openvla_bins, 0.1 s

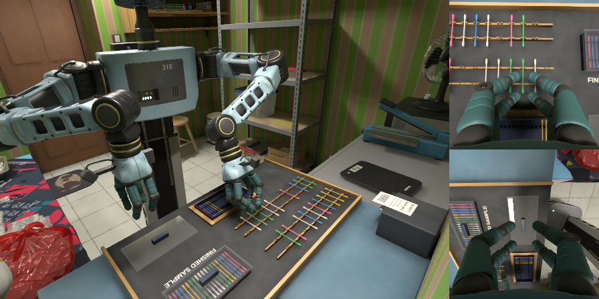R -191 126 563, 4 90 43, -68 -29 67, 26, tips 19 -21 131, 19 21 131, -19 21 131, -19 -21 131. L 69 149 682, 36 93 6, -73 32 -61, 9, tips 19 13 131, 19 -13 131, -19 -12 131, -19 13 131. Base. Camera 492, -4 -90 -43

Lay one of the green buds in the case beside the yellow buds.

128 128 128 128 128 128 60 128 128 128 128 128 128 128 128 128 128 128 128 128 129 128 127 128 127 21 128 128 128 128 128 128 128 128 128 128 128 128 128 128 128
